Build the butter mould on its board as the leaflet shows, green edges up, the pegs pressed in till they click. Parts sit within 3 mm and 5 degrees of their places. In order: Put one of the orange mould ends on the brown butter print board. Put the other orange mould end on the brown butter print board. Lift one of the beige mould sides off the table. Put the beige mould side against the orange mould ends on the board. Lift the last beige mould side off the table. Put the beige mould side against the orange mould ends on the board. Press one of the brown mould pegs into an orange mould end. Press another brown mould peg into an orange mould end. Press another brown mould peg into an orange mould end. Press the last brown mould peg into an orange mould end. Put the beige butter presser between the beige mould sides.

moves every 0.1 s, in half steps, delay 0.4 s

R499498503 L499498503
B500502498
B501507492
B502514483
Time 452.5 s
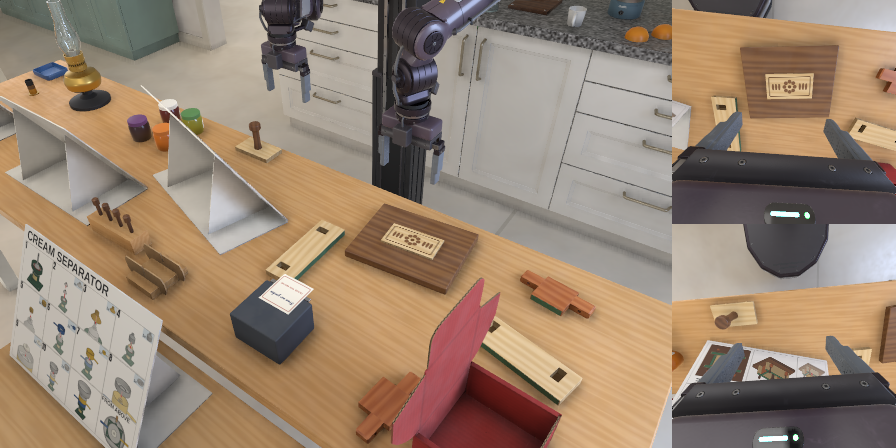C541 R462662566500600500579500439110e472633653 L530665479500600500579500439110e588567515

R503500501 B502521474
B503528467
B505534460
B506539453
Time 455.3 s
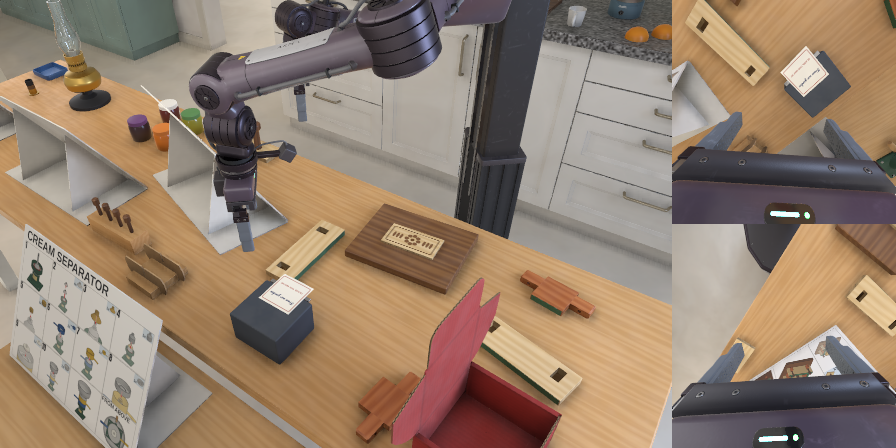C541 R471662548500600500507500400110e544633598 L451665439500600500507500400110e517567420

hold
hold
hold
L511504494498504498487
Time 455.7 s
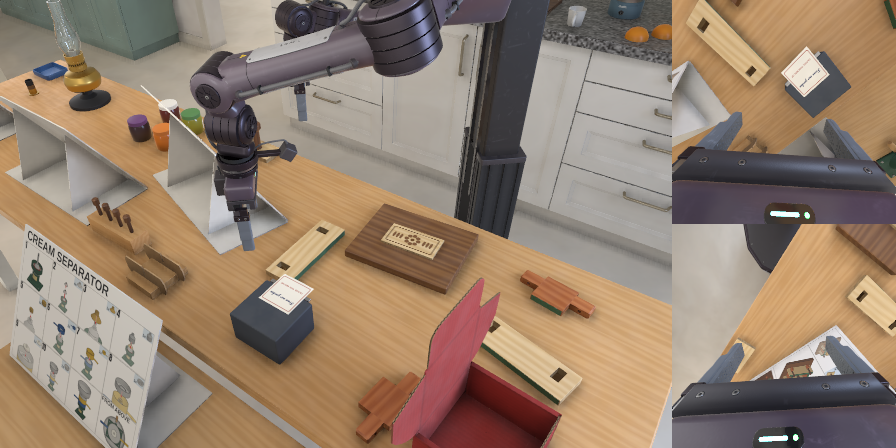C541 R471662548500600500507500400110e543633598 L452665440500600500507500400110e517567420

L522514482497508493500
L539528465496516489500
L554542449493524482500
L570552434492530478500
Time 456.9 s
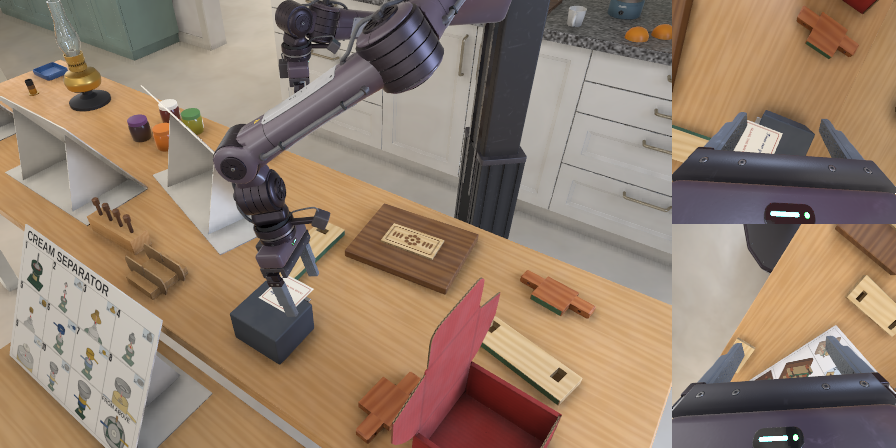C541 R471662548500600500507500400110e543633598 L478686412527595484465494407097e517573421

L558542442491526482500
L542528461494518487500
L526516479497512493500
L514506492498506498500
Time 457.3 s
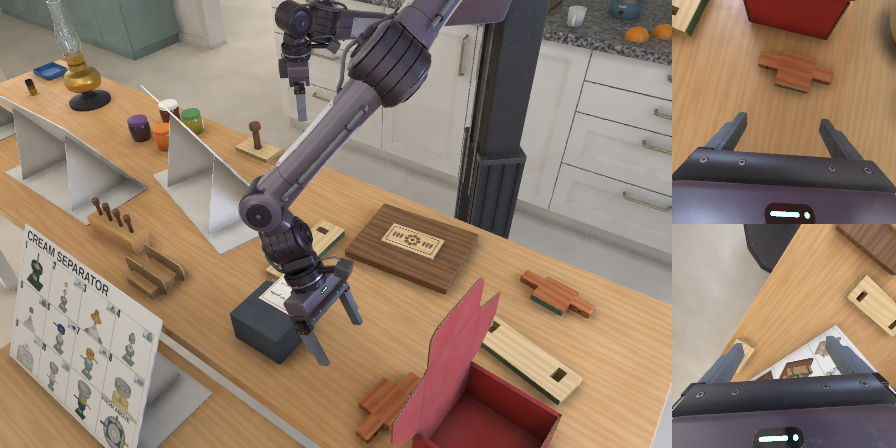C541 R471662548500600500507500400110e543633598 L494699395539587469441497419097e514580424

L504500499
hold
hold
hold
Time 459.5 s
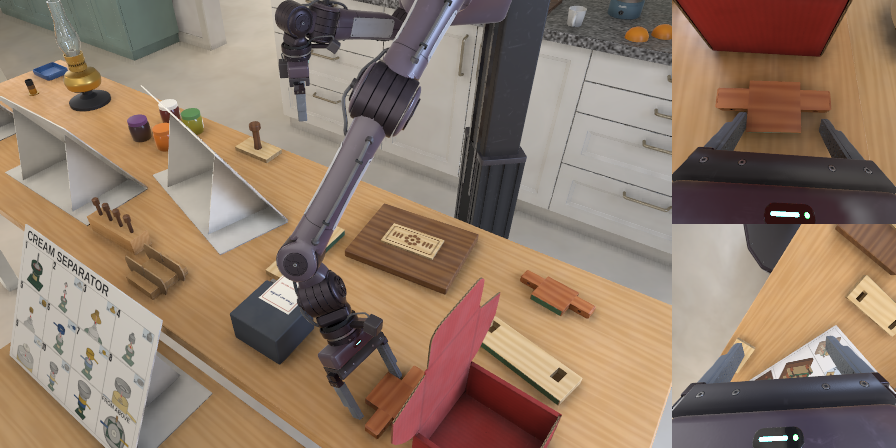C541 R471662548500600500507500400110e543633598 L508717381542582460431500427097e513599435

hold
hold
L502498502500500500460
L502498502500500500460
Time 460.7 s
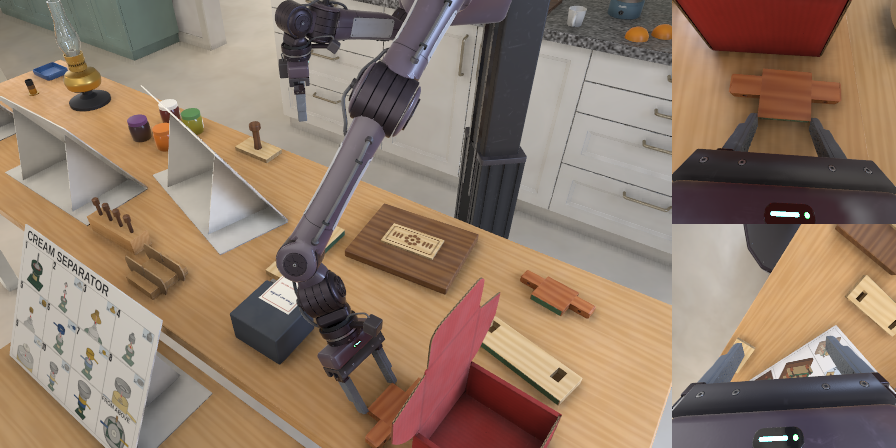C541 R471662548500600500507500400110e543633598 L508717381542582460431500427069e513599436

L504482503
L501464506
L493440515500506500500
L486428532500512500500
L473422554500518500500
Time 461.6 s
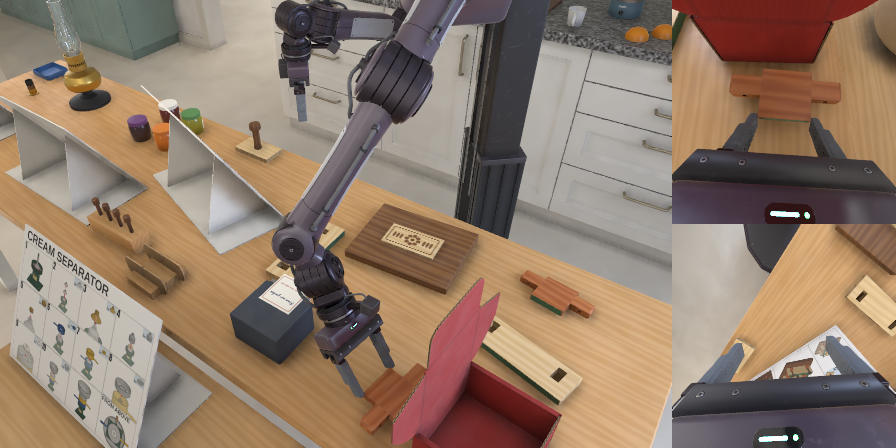C541 R471662548500600500507500400110e543633598 L506703386539582458427500432069e518582423

L456424583500530498500e481468503
L458424584500530498500e474470507
L456424583500530500500e462464515
L455424585500530500500e441446530
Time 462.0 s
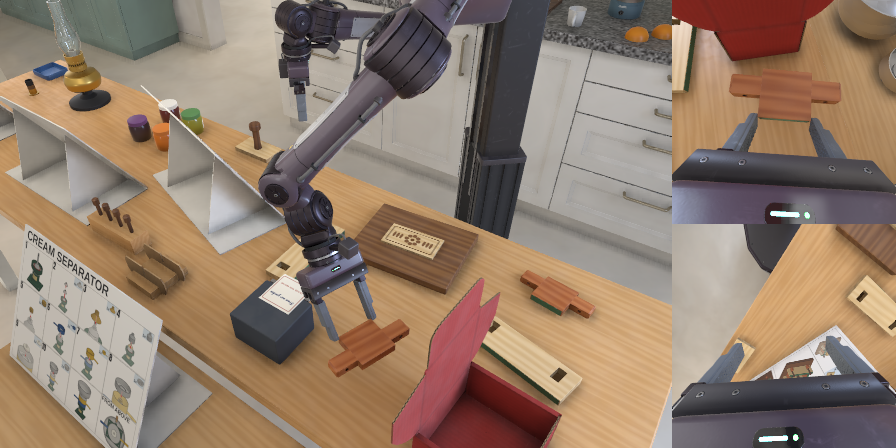C541 R471662548500600500507500400110e543633598 L497688401530582451415500447069e519574420

L456422583500530498500e429428539
L456422581498530498500e431424550
L458424580498530500500e438422557
L461428576500528500500e448422561
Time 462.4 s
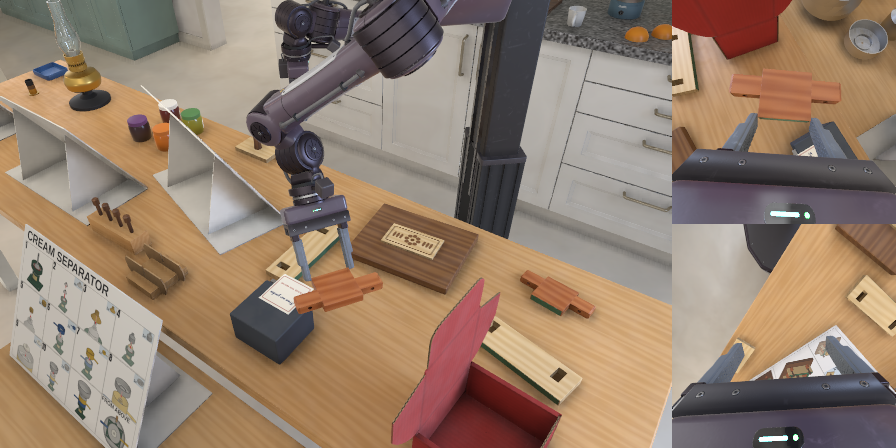C541 R471662548500600500507500400110e543633598 L487672419518582446405500468069e515566421

L467436567500524500500e460426560
L477454548500516500500e472440552
L486474530500510500500e480462543
L493486515e490478522
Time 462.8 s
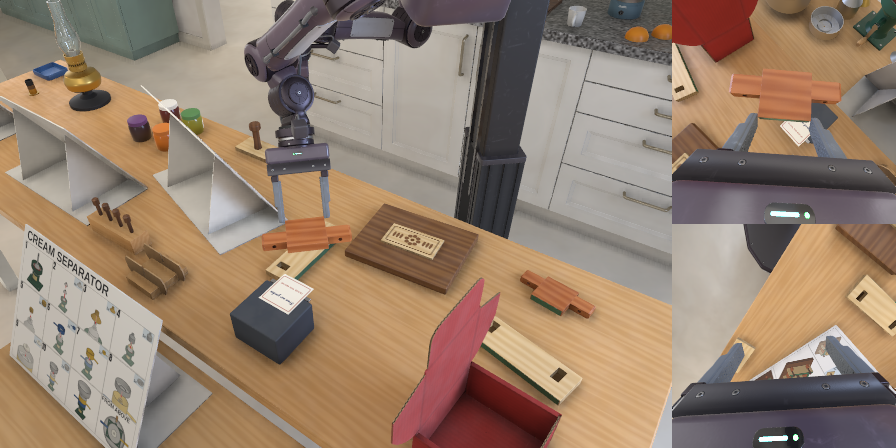C541 R471662548500600500507500400110e543633598 L475653439503582443400500494069e498545434

L499496504500502500500
L502500500
hold
hold
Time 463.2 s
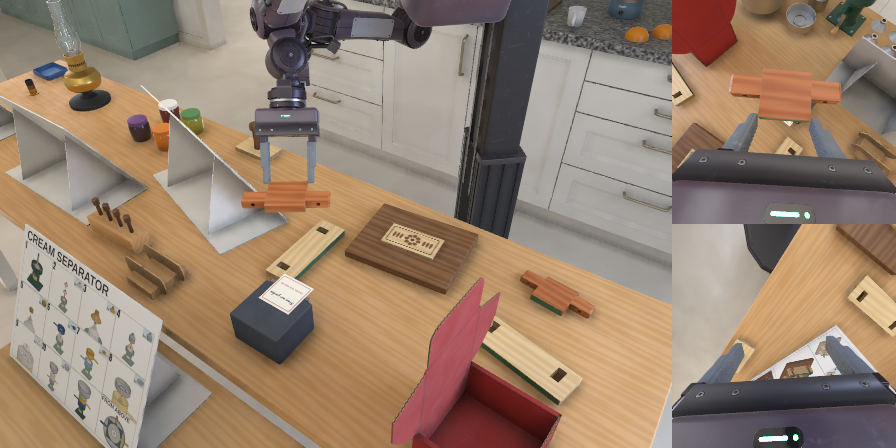C541 R472662548500600500507500400110e543633598 L471645447497582443400500505069e495536442

hold
B500499502
B501498509
B501497519
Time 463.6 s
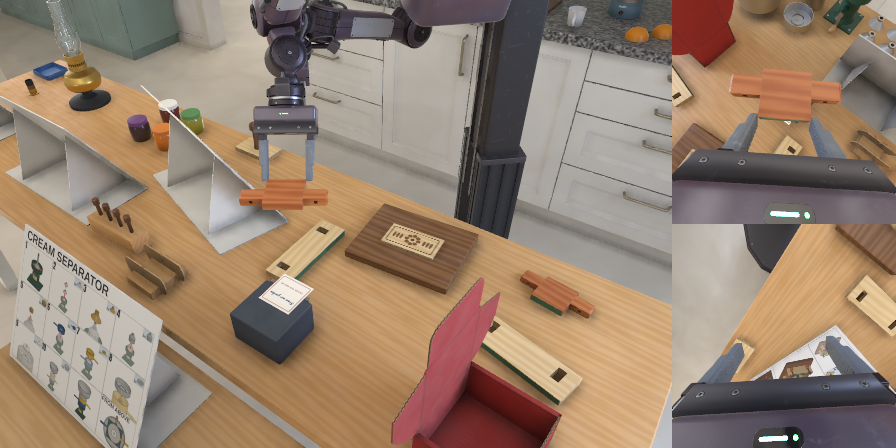C541 R471662548500600500507500400110e543633598 L470645448497582443400500506069e494535442

B502495529
B502493539
B503492547
B503491555
B504490561
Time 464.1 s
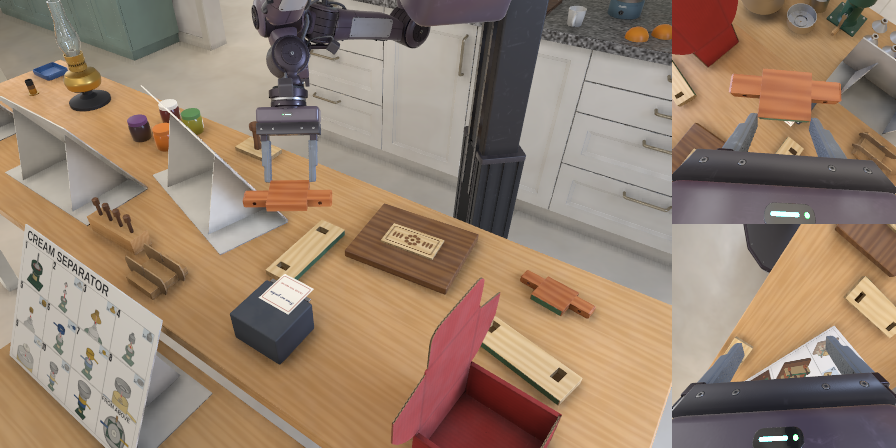C541 R471662546500600500510500400110e541633598 L473645446498582443400500503069e497535441

B505488567
B505487572
B505487576
B505487578
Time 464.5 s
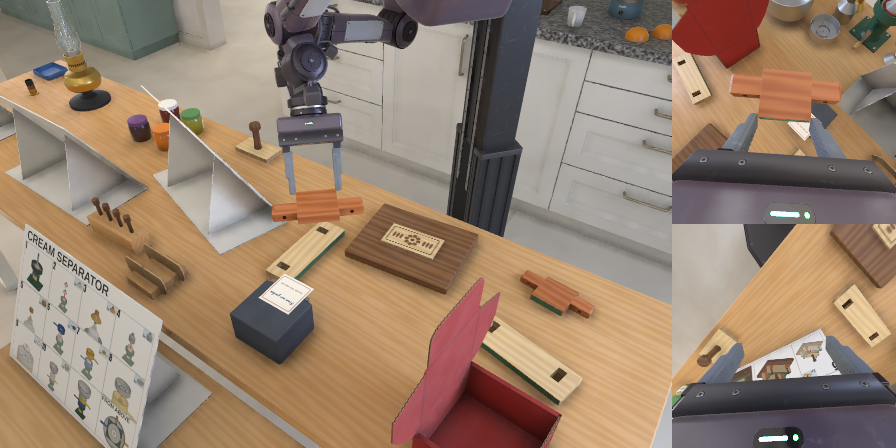C541 R470662536500600500524500403110e532633597 L486645437507582443401500489069e510535436

B506487579
B506487579
B505487577
B504487574
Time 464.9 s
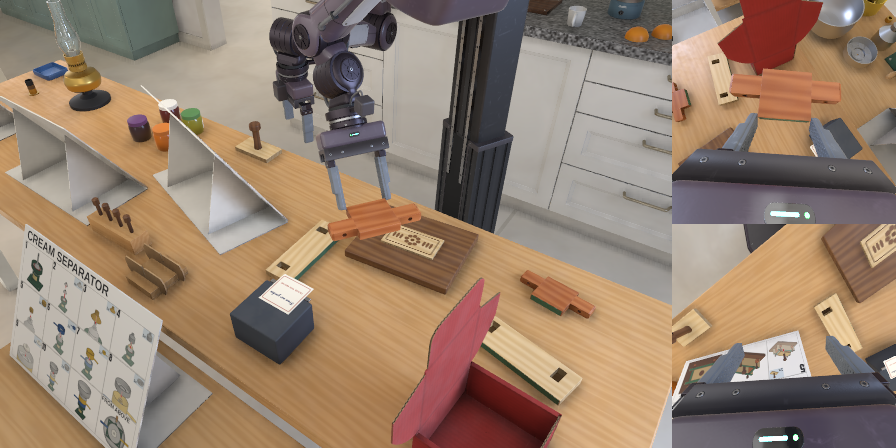C541 R471662521500600500544500410110e519633594 L508645427519582446405500468069e532535432

B505488570
B505489565
B504490559
B503491551
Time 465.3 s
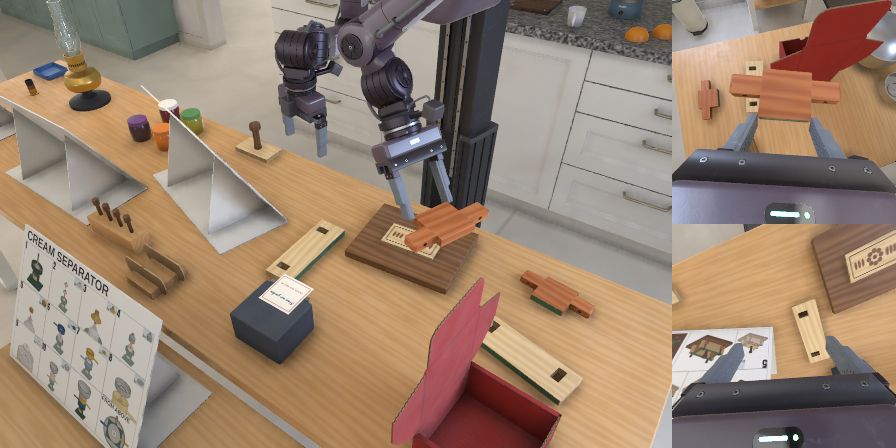C541 R476662504500600500564500424110e505633587 L534645422531582452416500446069e557535433

B502492543
B502494534
B502496525
B501498515
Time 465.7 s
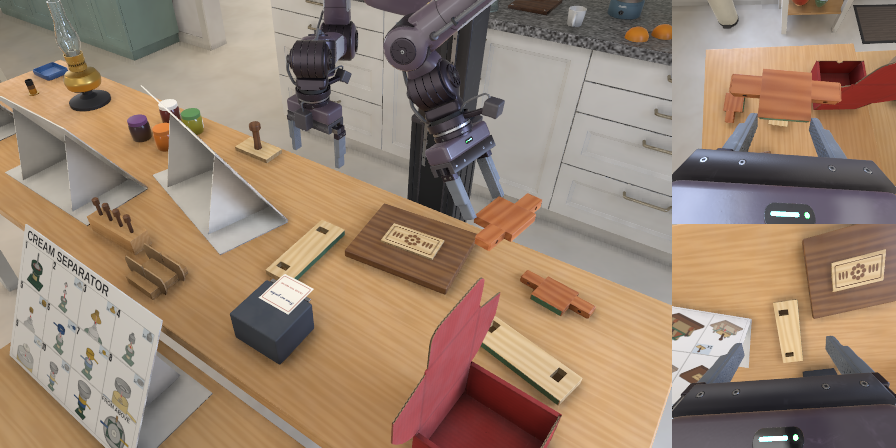C541 R483662492500600500579500438110e494633578 L557645424540582459429500430069e577535438

hold
hold
hold
hold
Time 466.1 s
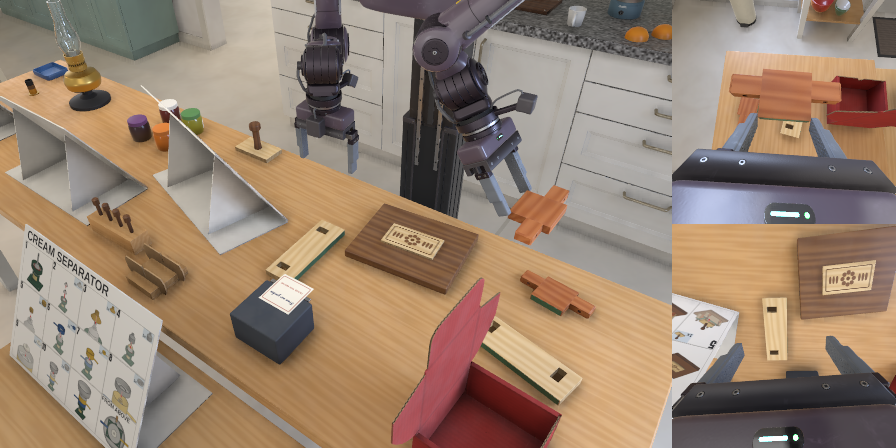C541 R488662486500600500585500447110e490633573 L569645426544582464437500423069e587535442

L492504512502500504500
L483512521507500510500
L473528537514498520500
L459542554520498530500
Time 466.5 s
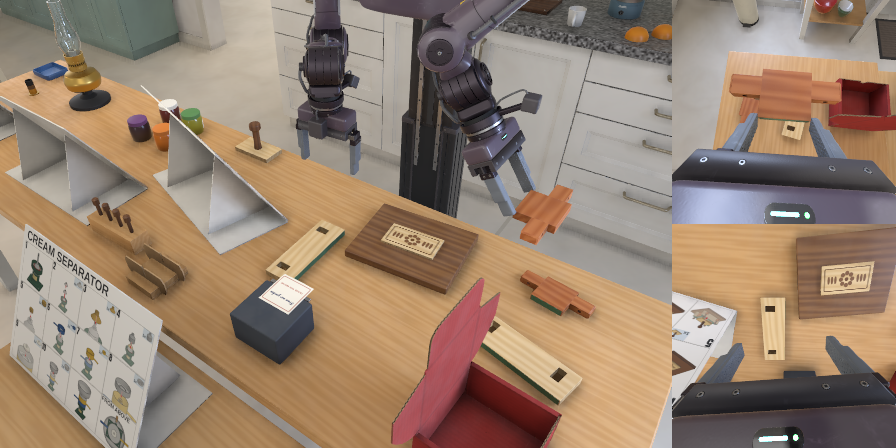C541 R489662485500600500585500448110e489633573 L570645426545582464437500422069e588535443

L445556571529498540500e571556496
L434566583534496546500e595594501
L432570586534496550500e595604512
L430568587534496550500e579584519
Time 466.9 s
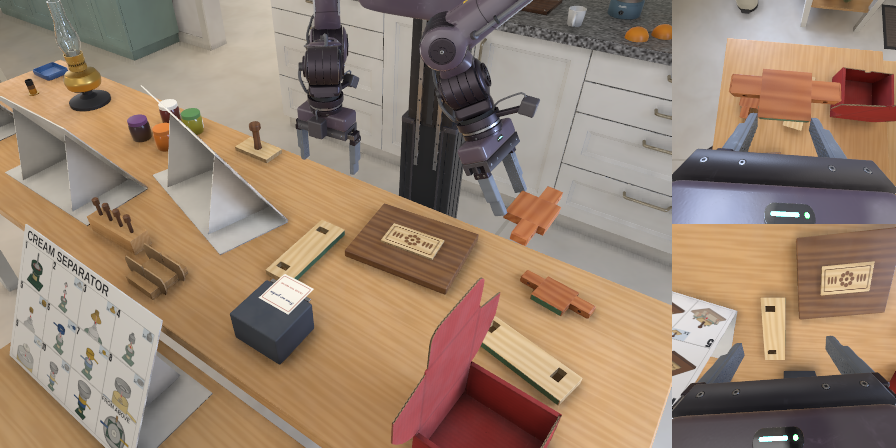C541 R488662485500600500585500448110e490633573 L566648430538587469438500422069e591537443

L428564588534496550500e557562520
L424562589535496552500e537552518
L424562589535496552500
L427562586535496552500
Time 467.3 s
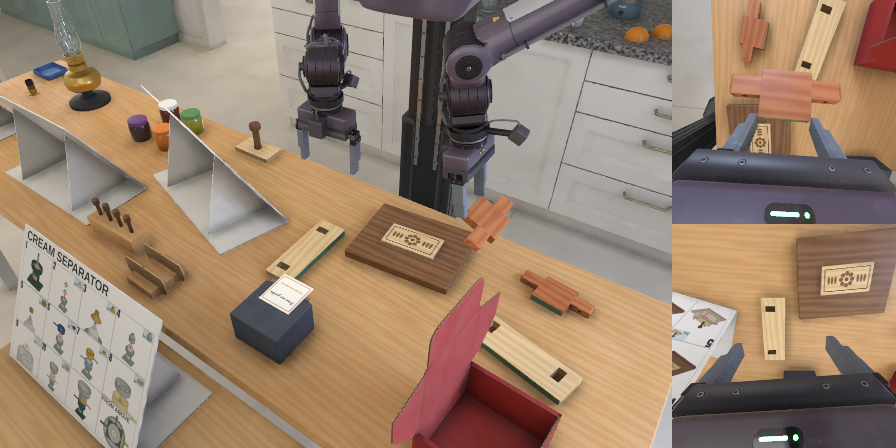C541 R489662485500600500585500448110e490633573 L553663447508599493440499420069e609553443

L430560587537496551500
L434556583534496550500
L443546572529496544500
L453536561523498536500
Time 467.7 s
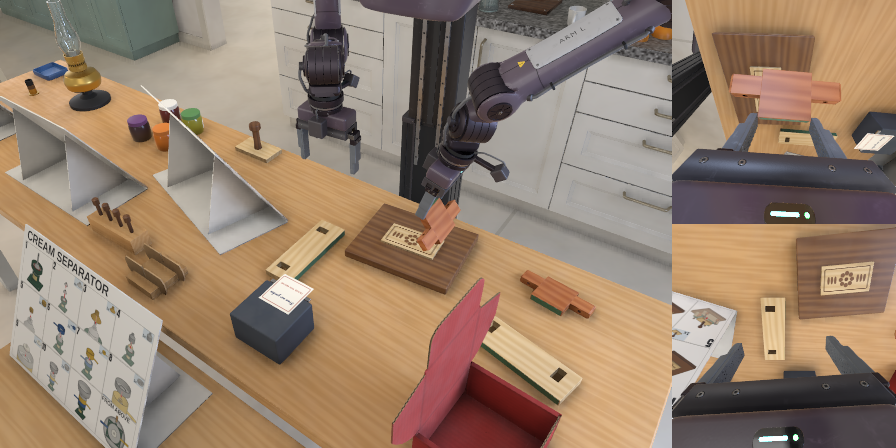C541 R488662486500600500585500448110e490633573 L535679468466591521444498417069e617570448

L467524544515498524500
L480514529509498516500e478530505
L490506516505500506500e485514500
hold
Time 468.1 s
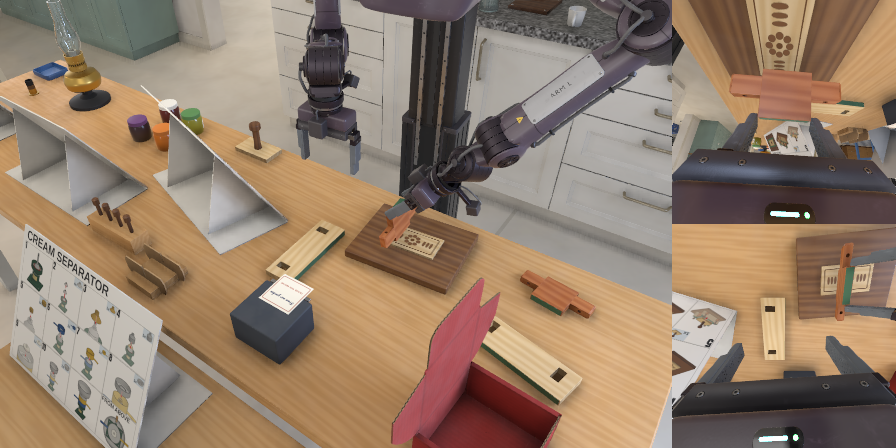C541 R489662485500600500585500448110e490633573 L523689483439570538446500416069e614583450

hold
hold
hold
hold
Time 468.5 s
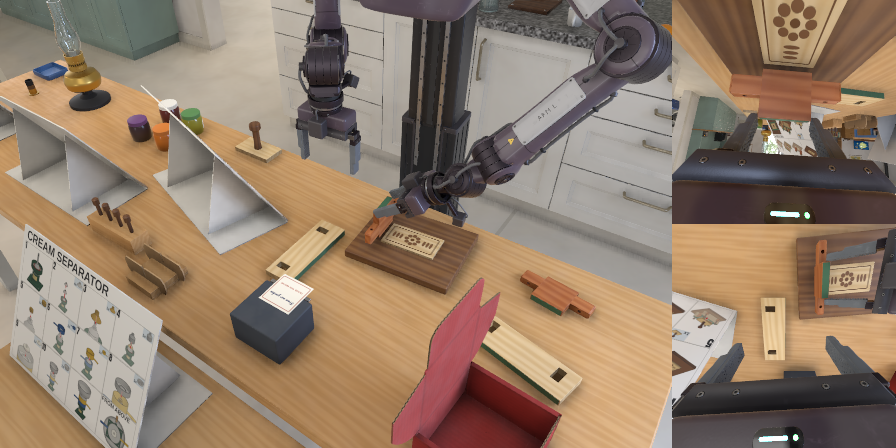C541 R488662486500600500585500448110e490633573 L518693489431558543447500415069e610591452

L500500500
L500502500
hold
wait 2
L487496510
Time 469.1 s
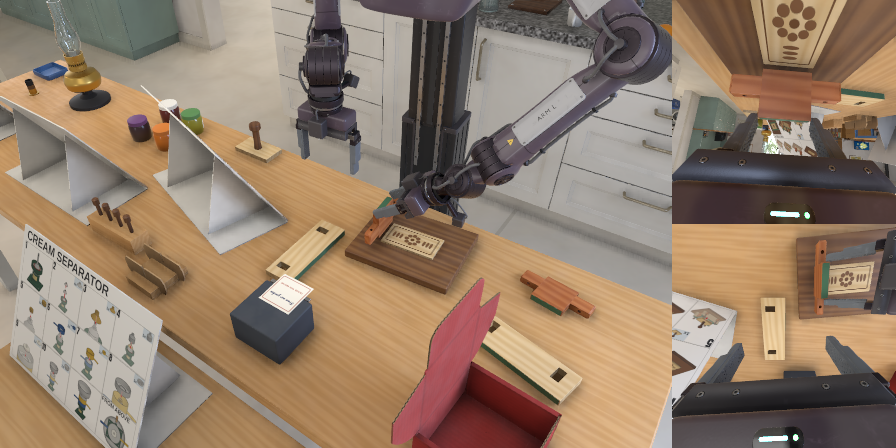C541 R489662485500600500585500448110e490633573 L518694489431558543447500415069e610591452

L475494518
L465494525
L460492527
L459492530
L459492530
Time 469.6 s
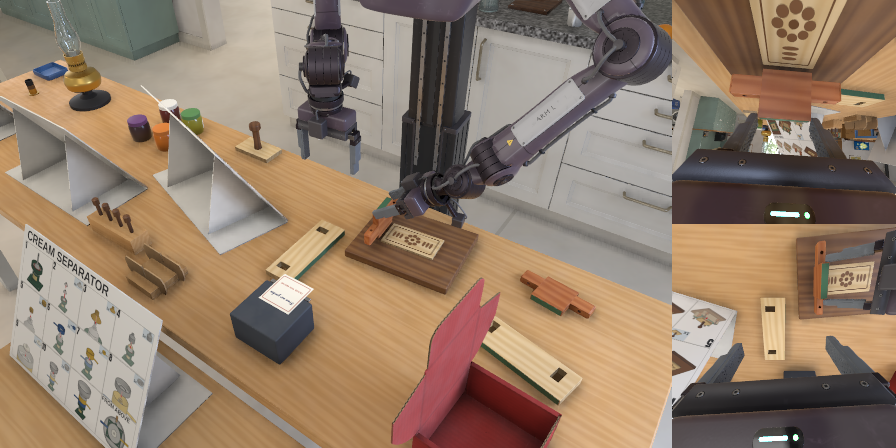C541 R489662485500600500585500448110e490633573 L517694489431558543447500415069e610591452

L459492530499500503500
L459492530e467512500
L460492527
L460490527
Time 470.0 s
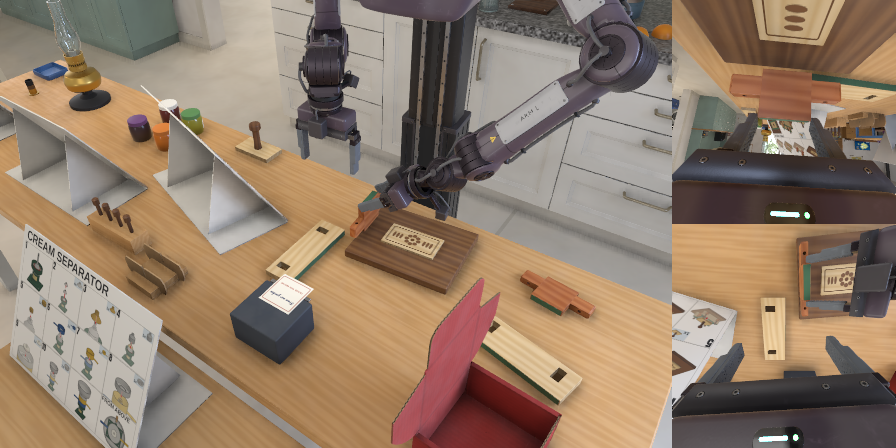C541 R488662485500600500585500448110e490633573 L509692495431558543447500415069e605594452

L459492530
L460496527
L475510518
L493526508
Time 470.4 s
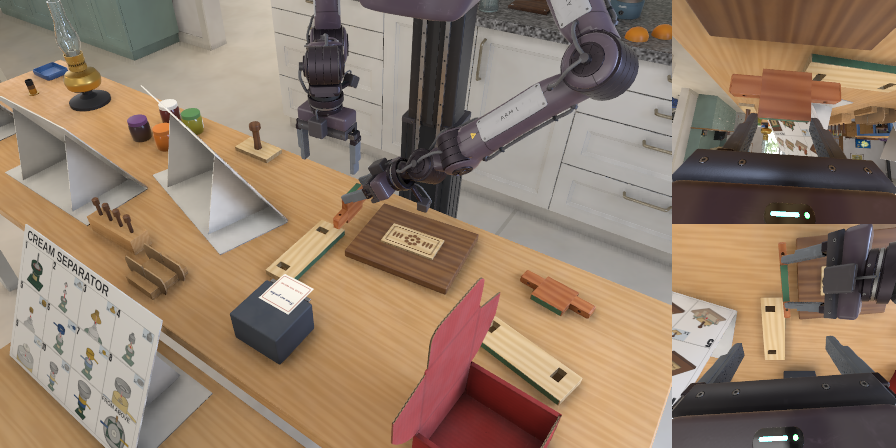C541 R489662485500600500585500448110e490633573 L500691501430557543447499415069e598597452

L501524502
L503516501
L503510501
L503506501
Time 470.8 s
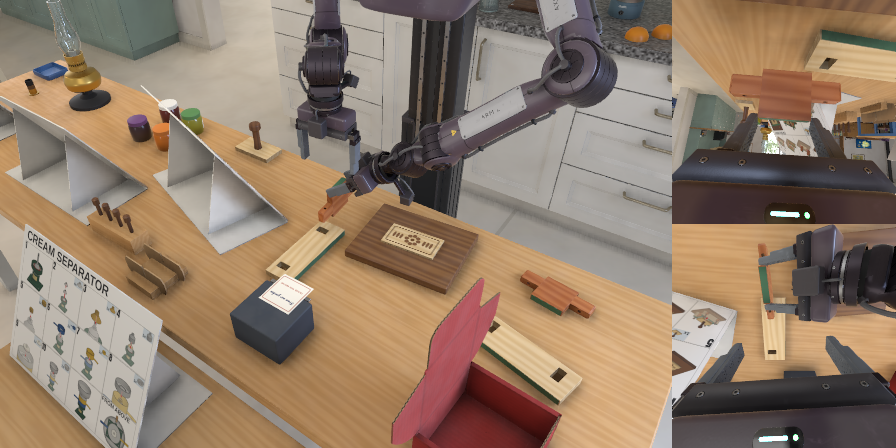C541 R488662486500600500585500448110e489633573 L492691506431558543447500415069e592601454

hold
hold
hold
hold
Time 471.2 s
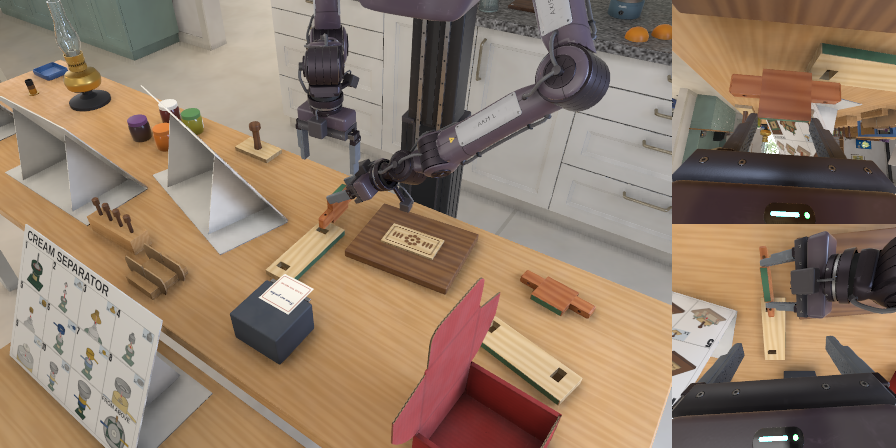C541 R488662486500600500585500448110e490633573 L492696506430557543447499415069e591603455

hold
L502498499
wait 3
L501484502e499488492
L506470499
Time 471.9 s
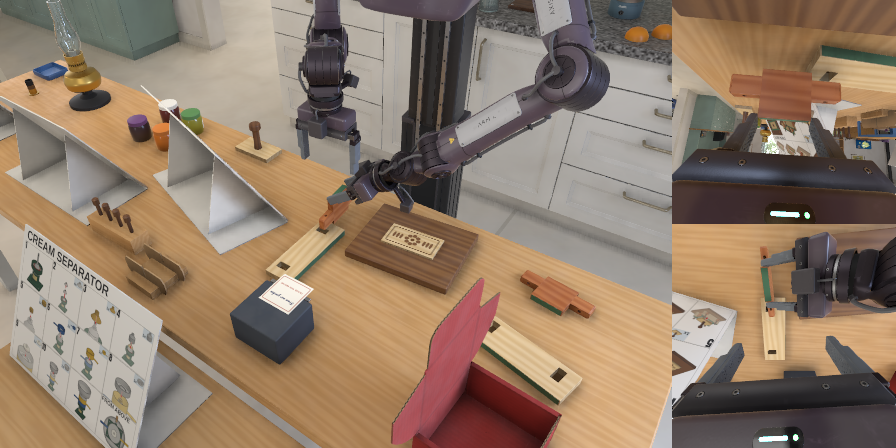C541 R488662486500600500585500448110e490633573 L492696506430558543447499415069e591603455

L526470486
L547478474
L562486463
L570494457
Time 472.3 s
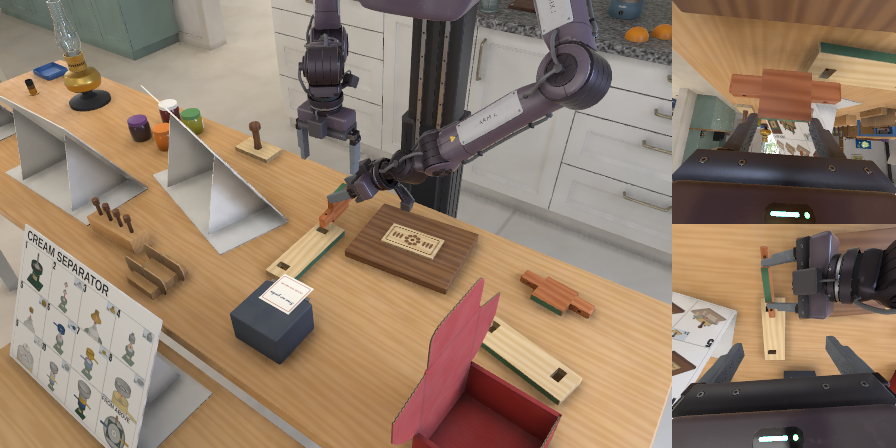C541 R488662485500600500585500448110e490633573 L492693505430557543447499415069e591602454

L572498456e548468494
L568500460
L551498468
L535498480
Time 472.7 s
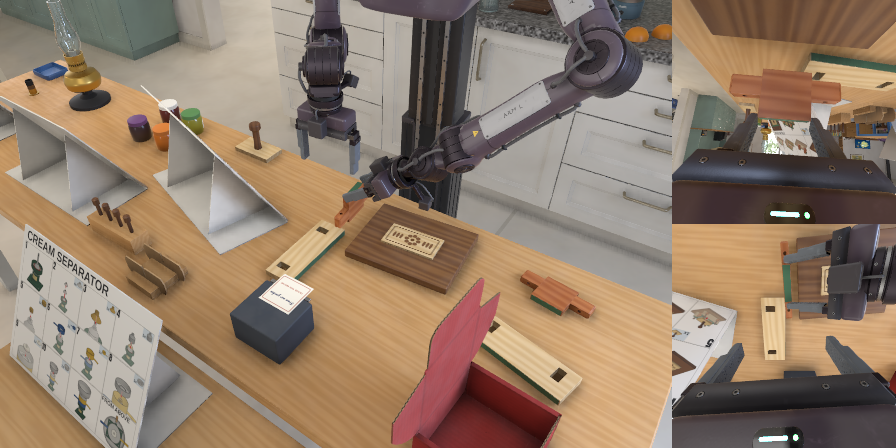C541 R489662485500600500585500448110e490632573 L505690497430558543447499415069e604594452

L516498491
hold
hold
hold
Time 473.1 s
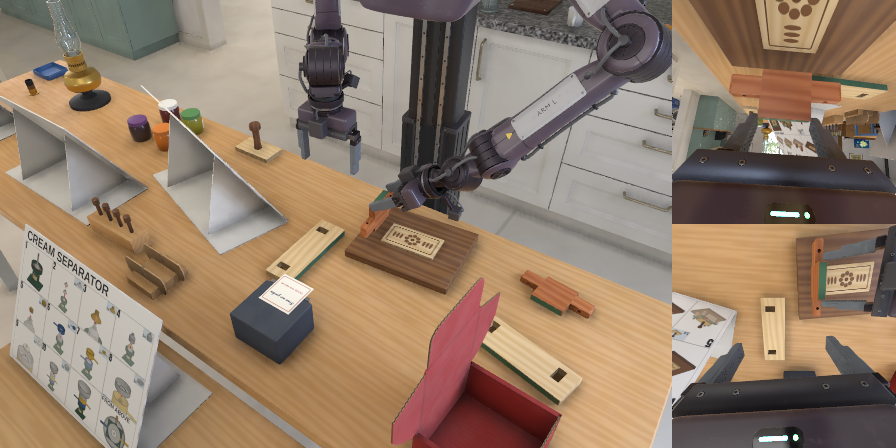C541 R489662485500600500585500448110e490633573 L517690490430557543447500415069e611589451

hold
hold
L500500504
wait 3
L499508503
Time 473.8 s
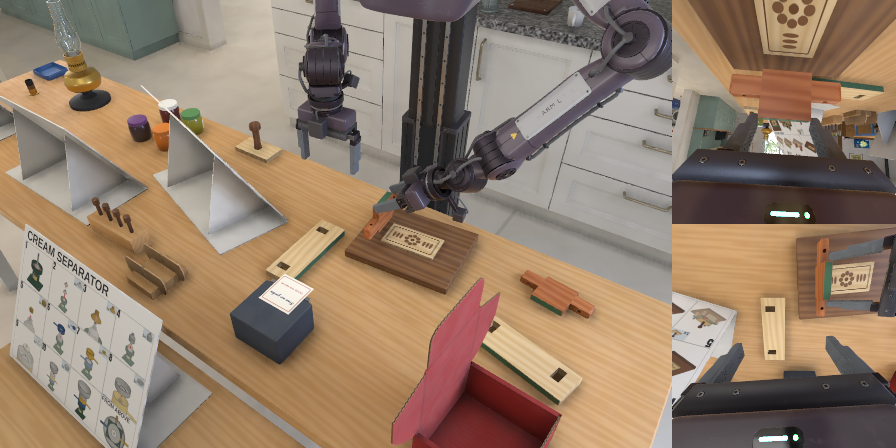C541 R489662485500600500585500448110e490633573 L518690489430557543447499415069e612589451

L499518503
L501522502
L503522501
L503516501
L503508501
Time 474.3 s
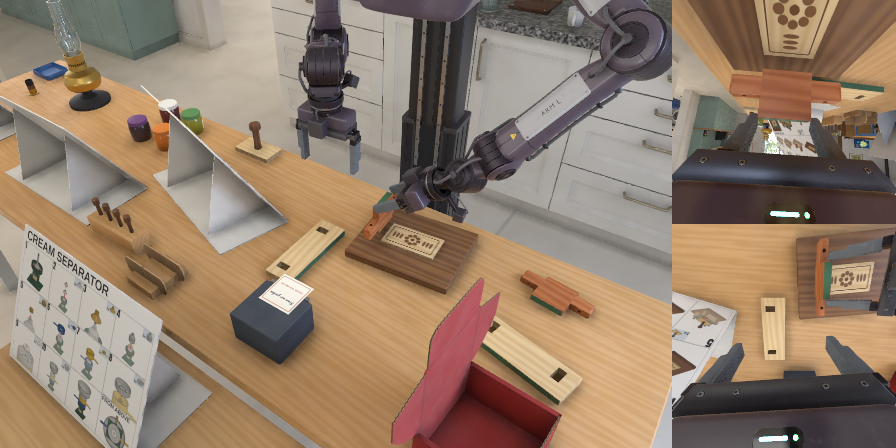C541 R489662485500600500585500448110e490633573 L518691489430557543447499415069e612589452

L503504501
L501504502
hold
hold
